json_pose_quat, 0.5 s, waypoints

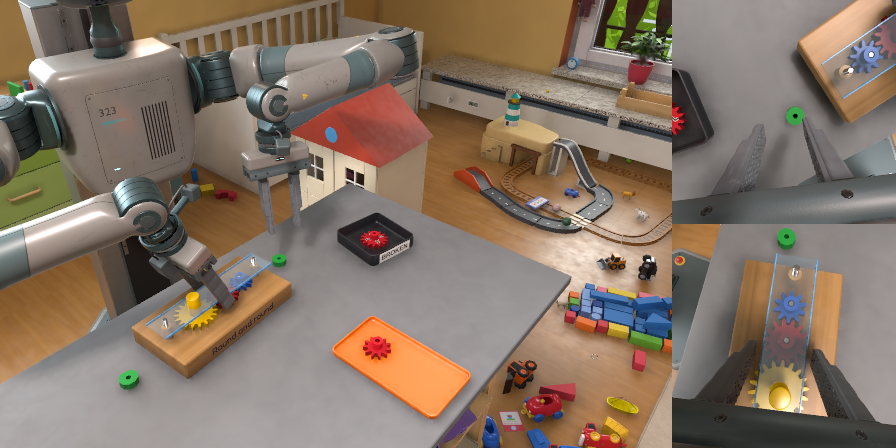R 512 -61 69, -9 38 -92, 98 22 0, 70. L 448 150 98, 13 -3 -99, -23 -97 0, 48. Base. Camera 1262 -381 738, -64 53 -55, 64 77 -1
{"right": {"position": [0.512, -0.061, 0.069], "rotation": [0.157, -0.613, -0.765, -0.123], "gripper": 0.070}, "left": {"position": [0.448, 0.150, 0.098], "rotation": [0.010, 0.991, -0.113, 0.069], "gripper": 0.048}, "base": [0.000, 0.000, 0.000]}

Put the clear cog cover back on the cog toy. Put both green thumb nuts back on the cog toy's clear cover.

{"right": {"position": [0.523, -0.107, 0.124], "rotation": [0.115, -0.559, -0.815, -0.101]}, "left": {"position": [0.448, 0.144, 0.092], "rotation": [0.027, 0.934, 0.354, 0.038]}}
